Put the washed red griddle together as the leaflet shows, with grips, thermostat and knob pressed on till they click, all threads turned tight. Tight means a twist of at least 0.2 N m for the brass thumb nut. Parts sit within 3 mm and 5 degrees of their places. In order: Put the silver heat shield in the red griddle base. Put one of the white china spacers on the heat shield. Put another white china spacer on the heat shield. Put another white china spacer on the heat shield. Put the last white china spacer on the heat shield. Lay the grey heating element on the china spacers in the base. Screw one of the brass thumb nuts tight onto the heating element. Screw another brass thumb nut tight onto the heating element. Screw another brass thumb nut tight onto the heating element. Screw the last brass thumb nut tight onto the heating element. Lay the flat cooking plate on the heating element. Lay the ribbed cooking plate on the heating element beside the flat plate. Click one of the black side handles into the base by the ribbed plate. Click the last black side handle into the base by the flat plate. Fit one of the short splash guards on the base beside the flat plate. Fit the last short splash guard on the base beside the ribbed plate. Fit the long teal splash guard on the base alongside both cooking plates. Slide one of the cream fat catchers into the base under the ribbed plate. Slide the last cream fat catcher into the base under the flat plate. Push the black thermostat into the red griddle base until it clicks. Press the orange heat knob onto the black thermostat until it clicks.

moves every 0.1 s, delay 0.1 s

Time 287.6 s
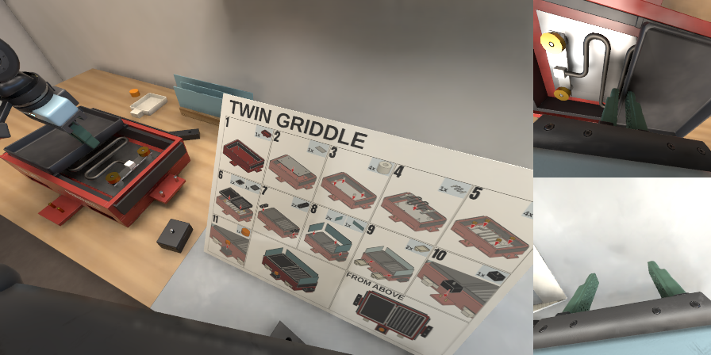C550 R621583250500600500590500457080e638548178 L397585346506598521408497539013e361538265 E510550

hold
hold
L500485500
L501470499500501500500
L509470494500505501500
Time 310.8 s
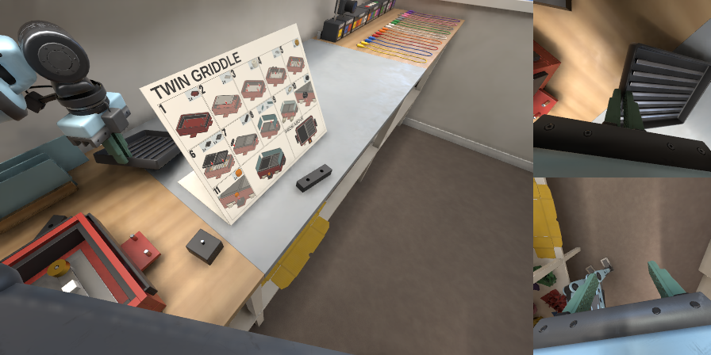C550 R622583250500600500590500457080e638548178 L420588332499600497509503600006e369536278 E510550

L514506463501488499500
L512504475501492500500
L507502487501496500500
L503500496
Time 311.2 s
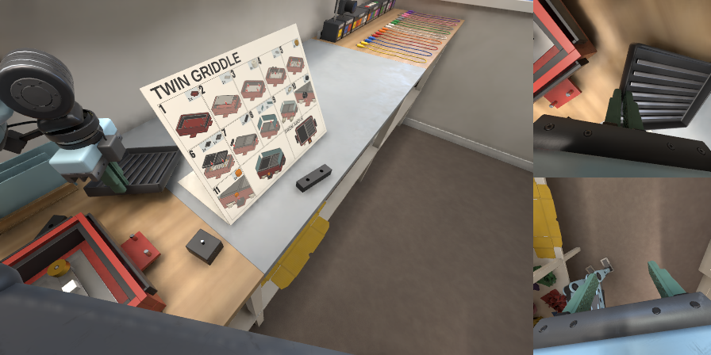C550 R621583250500600500590500457080e638548178 L425590316499600498490502599006e365538271 E510550

hold
hold
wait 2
L502498502 B500500501
L503498503502501500500 B499501502
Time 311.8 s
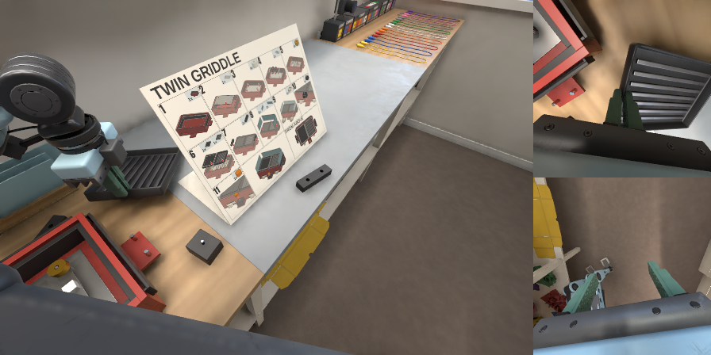C550 R621583250500600500590500457080e638548178 L426591315500600497489502599005e365538271 E510550

L505498504 B498501504
L506498504502501500500 B498501506
L508498506502501500500 B498501507
L511499508501502500500 B497502509
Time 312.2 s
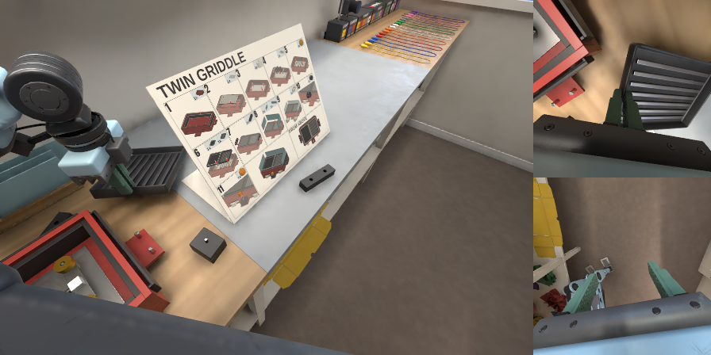C550 R621583250500600500590500457080e638548178 L429591317499600498490502599005e366537274 E510550

L513499509501502500500 B496503511
L513498509501503500500 B495503512
L514498509501503500500 B495503513
L517498510502503500500 B495503515
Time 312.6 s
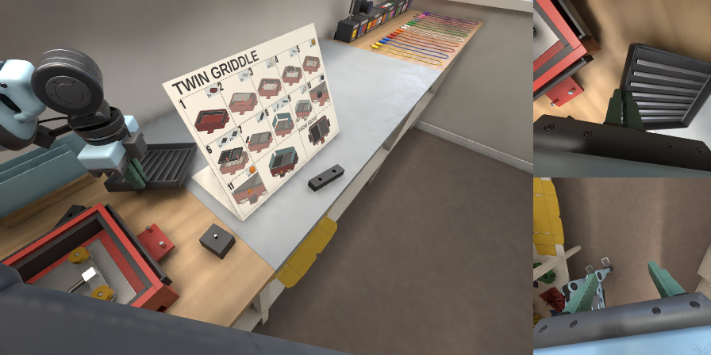C550 R622583250500600500590500457080e639548178 L434591321499600498494502600005e371537280 E510550

L519498512502503500500e516494517 B494503516
L521498513501503500500e516494517 B494504517
L522498512501504500500e518497518 B493504518
L523499513501504500500e521497519 B493504520
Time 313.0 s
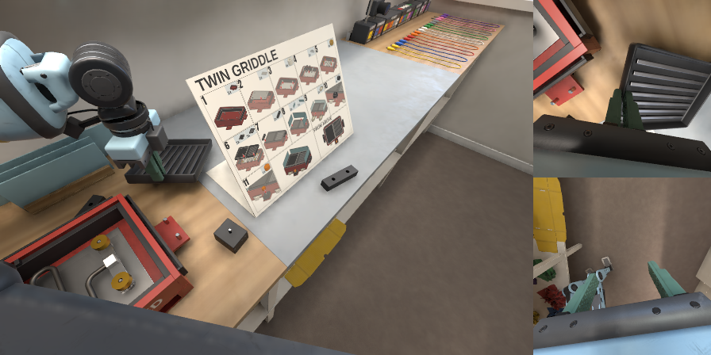C550 R621584250500600500590500457080e638548177 L443591326499600498499502600005e377535288 E510550

L524498513501504500500e520497517 B493505521
L526497513502504500500e523498518 B492505522
L526499514502504500500e525498518 B492505522
L527498513501505499500e526496517 B492505522
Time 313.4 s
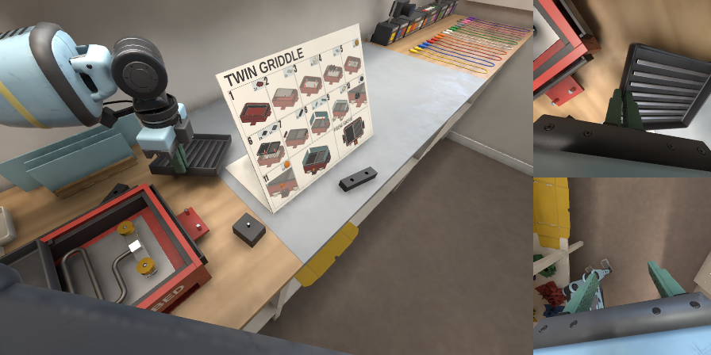C550 R621583250500600500590500457080e639548177 L454591332499600498505502600005e387534296 E510550

L529497513501505499500 B492505523
L530498513502505500500 B491505524
L530499513502505500500 B491505524
L530498512501505500500 B491505524
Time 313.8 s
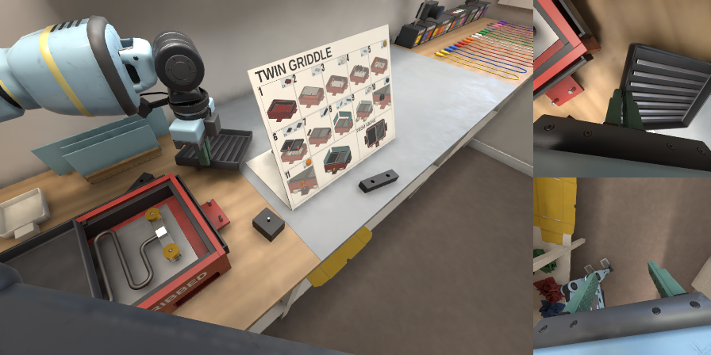C550 R621583250500600500590500457080e639548177 L466591338499600499513502599005e399534303 E510550

L530498511501505500500 B491505524
L530498510501504499500 B491505524
L530498510501504499500 B492505524
L531498509502505500500e533497509 B492505523
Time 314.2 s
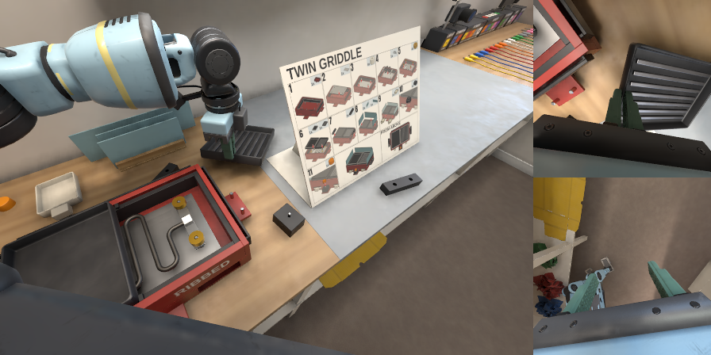C550 R621583250500600500590500457080e639548177 L480591343499600498520502598005e412534309 E510550

L531499509502505500500e532496507 B492505523
L530498508501504499500e529498505 B492505523
L528498507501504499500 B492505522
L526498507502504500500 B492505521
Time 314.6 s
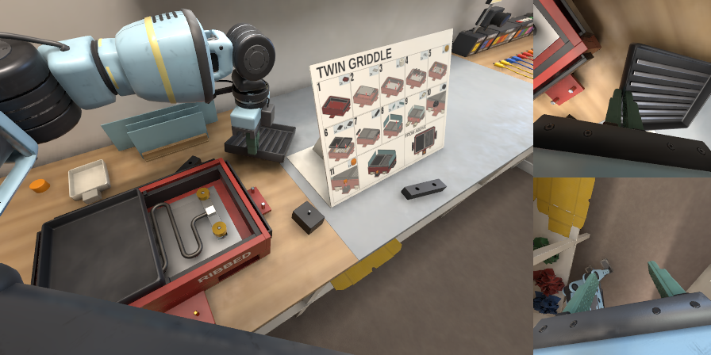C550 R621583250500600500590500457080e638548177 L493591347499600498527502596005e426534312 E510550

L526498506501504500500 B492505520
L526498505501504499500 B493504519
L525498504501503499500 B494504518
L523498504501503499500 B494504517
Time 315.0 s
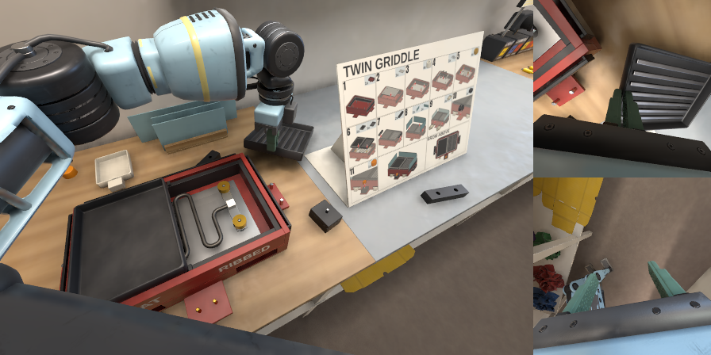C550 R621583250500600500590500457080e638548178 L503591349499600498532502595005e437535312 E510550

L521499504501503499500 B494503516
L519498503502503499500 B495503515
L518498502502503500500 B495503513
L516498502501502500500 B496503511
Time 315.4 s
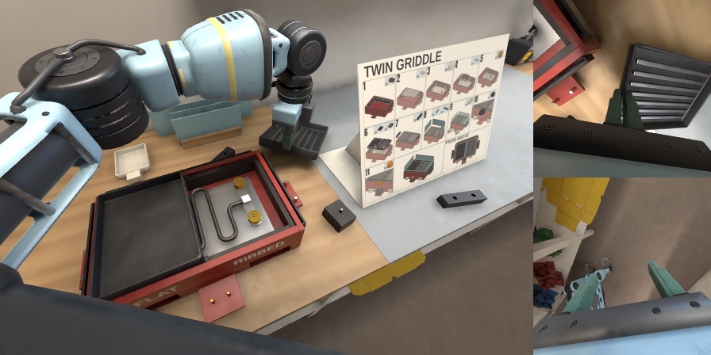C550 R621583250500600500590500457080e638548178 L513591351499600499537501593005e448536311 E510550

L513499502501502499500 B496502510
L511498502e514497498 B497502509
Re500500500 L509498501501501500500e512497498 B498501507
L507498501e510499499 B498501505
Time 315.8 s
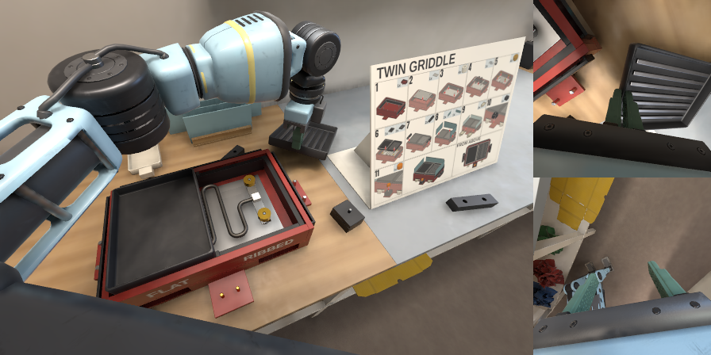C550 R622584251500600500590500457080e638549178 L519591352499600499540501592005e455537310 E510550

L505501500e506501500 B498501504
L503496501501501499500e504496500
hold
L501498500
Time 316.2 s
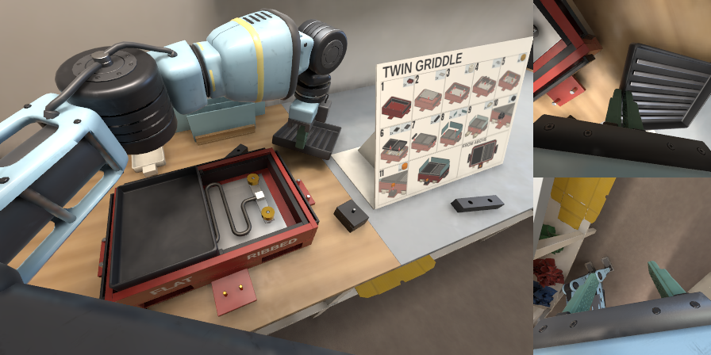C550 R621583250500600500590500457080e638548178 L521591352499600499541502591005e458536309 E510550

hold
hold
hold
L505487489501496499500
L508475478501490499500
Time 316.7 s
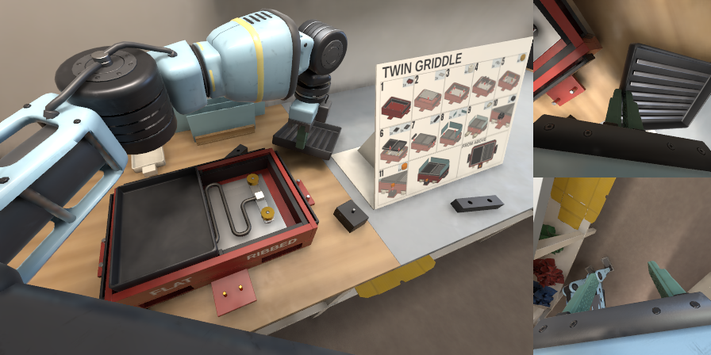C550 R621583250500600500590500457080e638548178 L521591352499600499541502591005e458536309 E510550

L504469466501486499500
L497471459501483499500
L488477455501482500500e470481503
L481488456499483501500e469485501
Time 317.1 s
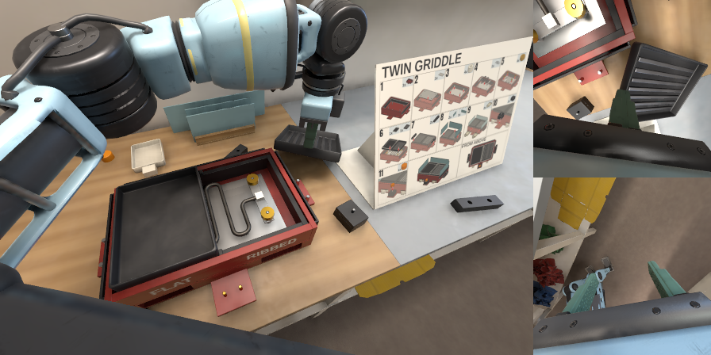C550 R621584250500600500590500457080e638548178 L522579338500600500521500598000e451529310 E510550

L486496473
hold
L500501500499499500500
hold
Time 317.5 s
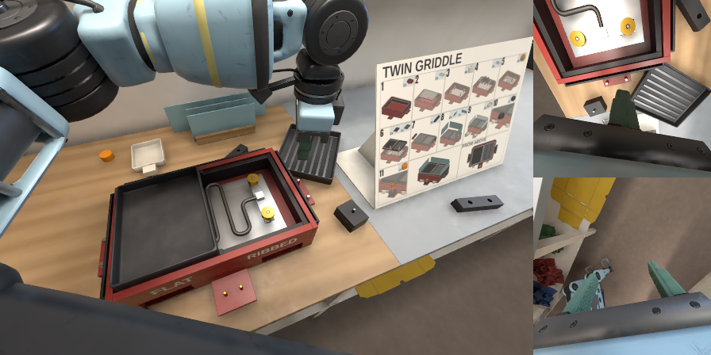C550 R622583250500600500590500457080e638548178 L517575326500600500506500600000e443524310 E510550

hold
L500500500
B500504492
B499511477
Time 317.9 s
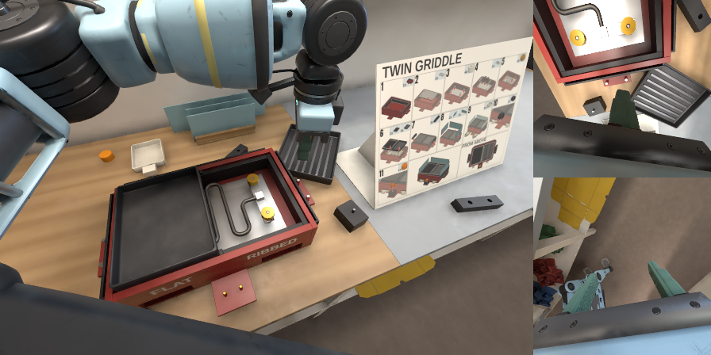C550 R621583250500600500590500457080e638548178 L517576326500600499505501600000e443525310 E510550

B499519459
B499525446
B499527441
B498526444
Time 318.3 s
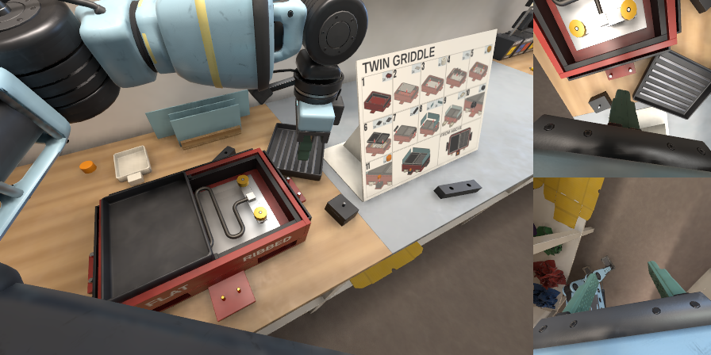C550 R621583250500600500590500457080e638548178 L518576326500600499506501600000e443525310 E510550

B498521454
B499515468
B500506487
hold
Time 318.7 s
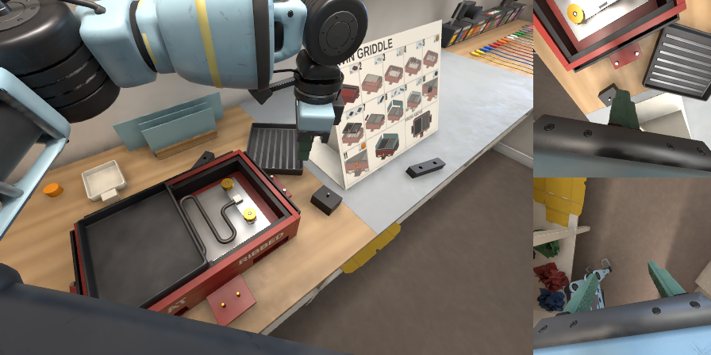C550 R622583250500600500590500457080e639548178 L518576326500600499506501600000e444525310 E510550

hold
hold
hold
hold
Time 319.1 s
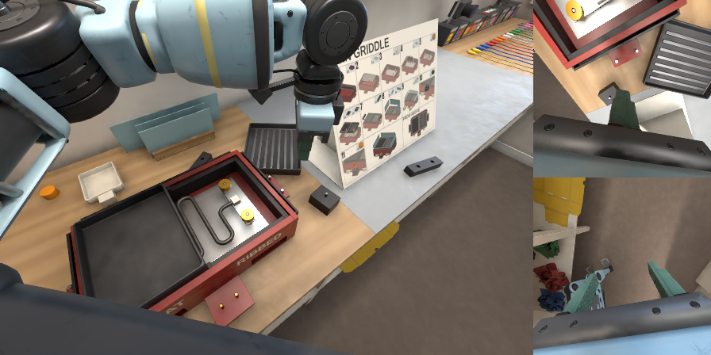C550 R621584250500600500590500457080e638548178 L517576326500600499506501600000e443525310 E510550

L500500500
hold
hold
hold
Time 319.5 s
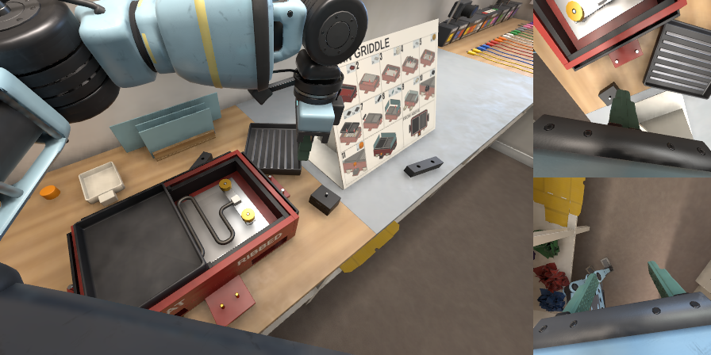C550 R621583250500600500590500457080e638548178 L517576326500600499506501600000e443525310 E510550

L494507508500505500524
L489514517500511500500
L485518523500515500500
L483518526500518500500
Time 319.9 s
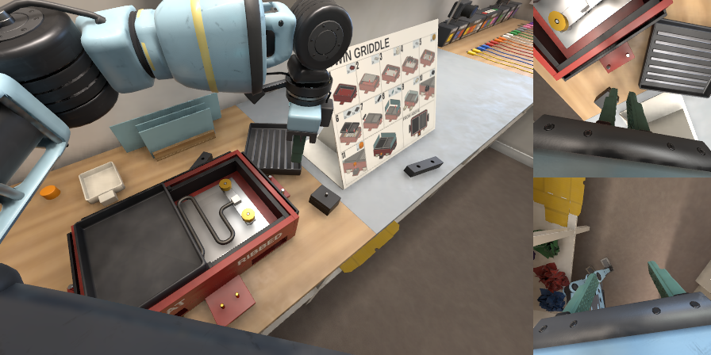C550 R621583250500600500590500457080e638548178 L514580331500600499517501599023e441527310 E510550

L483517526500518500500
L484516524500518500500
L484514523500518500500
L484512523500519500500
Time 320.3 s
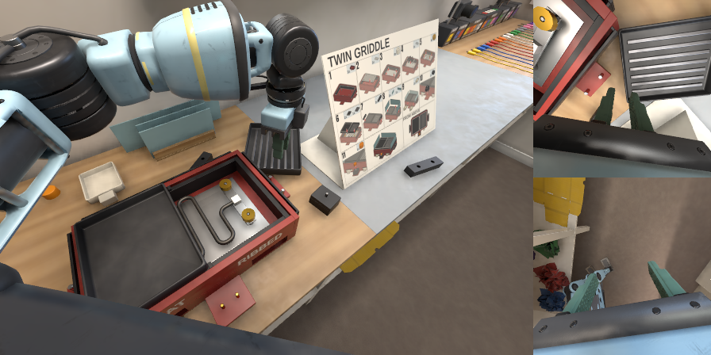C550 R621583250500600500590500457080e638548178 L507587342499600499543501590024e437533311 E510550

L486510521500519500500e495504500
L486509519500519500500e495504500
L487507519501518500500e496503500
L487506518500518500500
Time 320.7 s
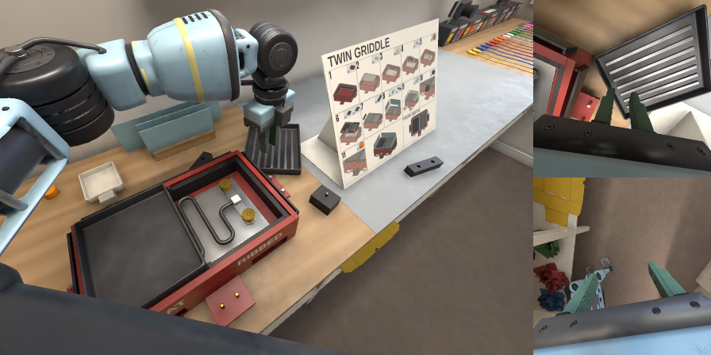C550 R621583250500600500590500457080e638548178 L501591350499600499564501577024e435535312 E510550

L487504517500519500500
L488503515500519500500
L489502514500518500500
L490500513500518499500
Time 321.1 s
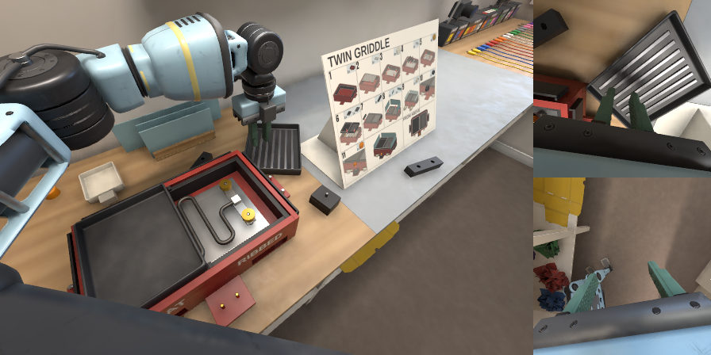C550 R621583250500600500590500457080e638548178 L494593358499600499585501553024e434537312 E510550

L490498513500519499500
L490497512501519500500
L490495511501518500500
L490493511500518500500
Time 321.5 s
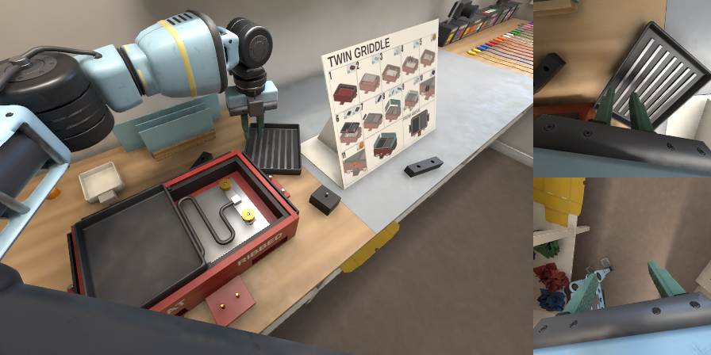C550 R621583250500600500590500457080e638548178 L490593364500600500596500526024e433538312 E510550

L491491510500518500500e500493499
L493491508500517500500
L494491506500514500500
L496493504500510500500
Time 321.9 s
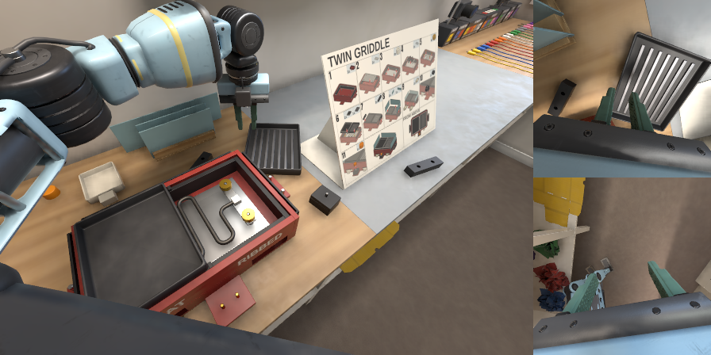C550 R621583250500600500590500457080e638548178 L486589367500600500600500503024e434536312 E510550

L498496502500505500500
L499499501
hold
hold
L500511499
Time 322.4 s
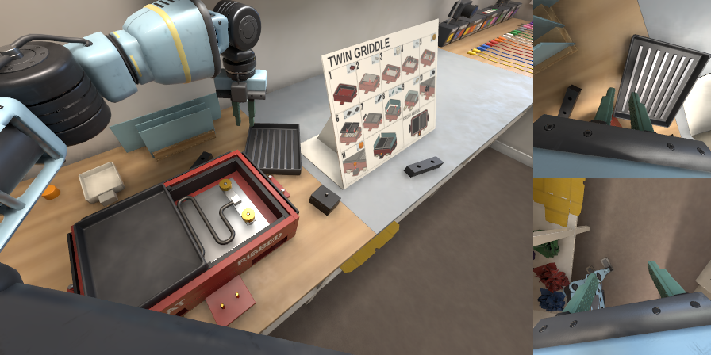C550 R621583250500600500590500457080e638548178 L485587369500600500600500494024e434535312 E510550

L500522498500499499500
L500528497500499498500
L500528497
L500524498500500499500
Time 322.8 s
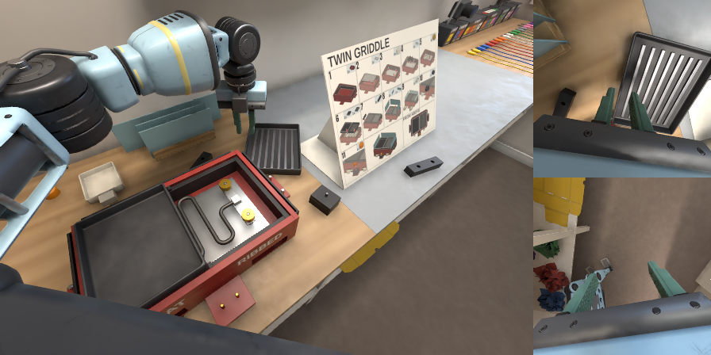C550 R621583250500600500590500457080e638548178 L485595368502600500600498495024e432540312 E510550

L501519499
L500516500e499505499
L500514500
L500508500
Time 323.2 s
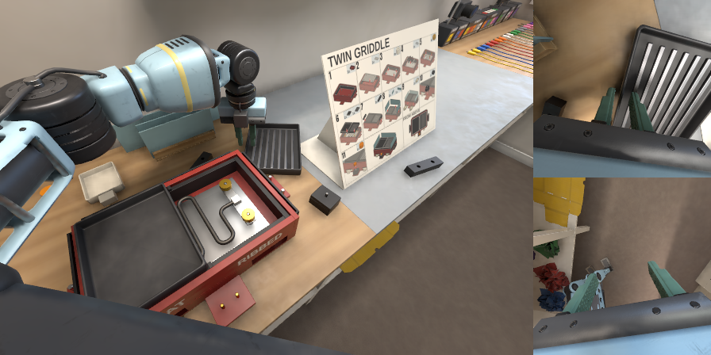C550 R621583250500600500590500457080e638548178 L485604367503600500600497495024e431544312 E510550

hold
L500503500500500500476
hold
hold
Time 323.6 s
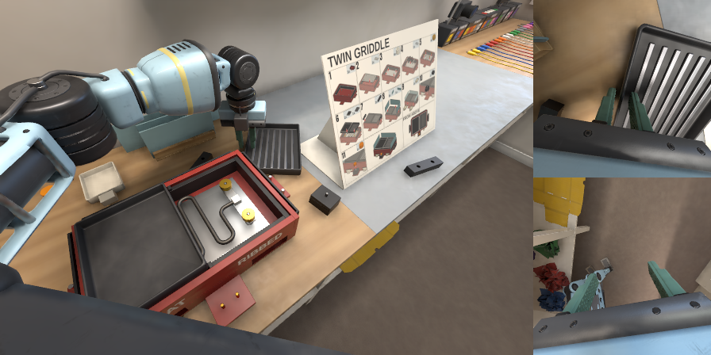C550 R621583250500600500590500457080e638548178 L486606368503600500600497495016e431545312 E510550

L500503499500500500500
hold
hold
L502495503
L505488506500500500500
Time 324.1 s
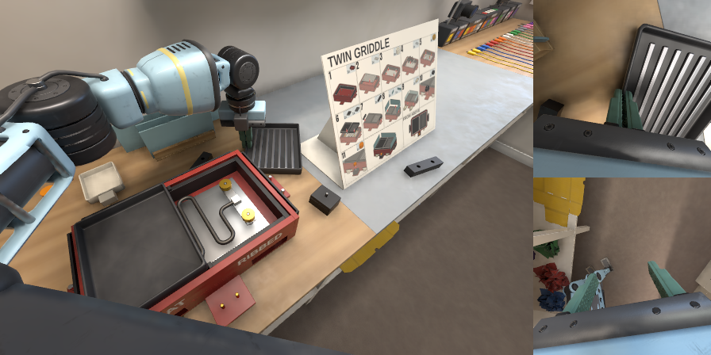C550 R621583250500600500590500457080e638548178 L485606368503600500600497495004e431545312 E510550

L507482506500496500500
L507481503500491498500
L507482500501487497500
L506485498500484497500
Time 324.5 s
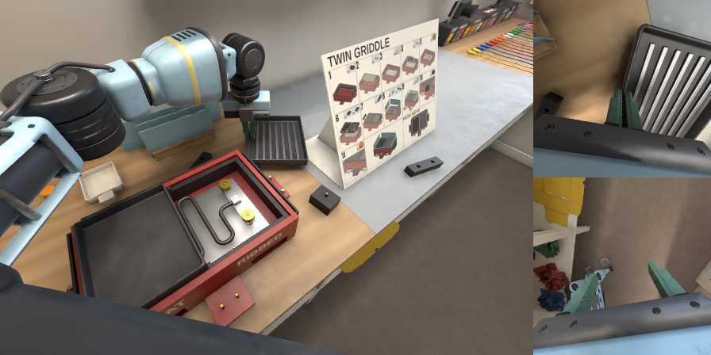C550 R621583250500600500590500457080e638548178 L488600369502600500600498505004e435542312 E510550

L506487496500482498500
L507489495500482498500
L508489495500482498500e501492501
L509490495500482498500e503491501
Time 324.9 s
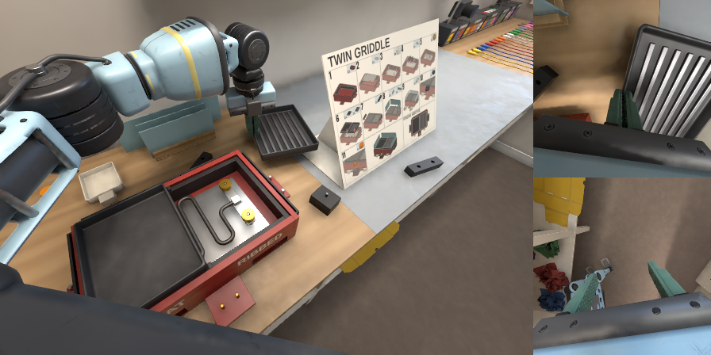C550 R621583250500600500590500457080e638548178 L491595368503600501595497531004e436540312 E510550

L509490494500482498500
L510491494500483498500
L510491494500482498500
L510491494501482498500
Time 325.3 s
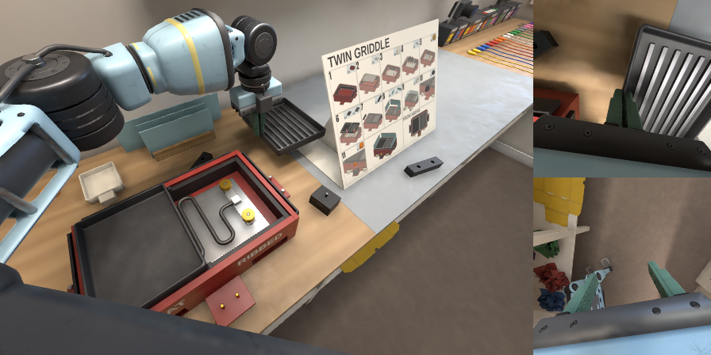C550 R621583250500600500590500457080e638548178 L495592365503600500582498557004e437538312 E510550

L510491494501483498500
L510492494501483499500
L511492493501482499500
L511492494501482498500
